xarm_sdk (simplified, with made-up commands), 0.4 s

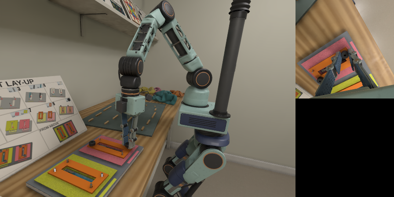R 257 378 59, 0 1 -100, -94 35 1, 23. Base. Camera 47 845 359, 29 -93 -24, -95 -31 6
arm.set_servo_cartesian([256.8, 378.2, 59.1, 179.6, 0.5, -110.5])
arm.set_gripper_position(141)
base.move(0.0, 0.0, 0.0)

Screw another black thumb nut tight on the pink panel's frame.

arm.set_servo_cartesian([257.8, 379.3, 56.1, 179.6, 0.5, -112.6])
arm.set_gripper_position(106)
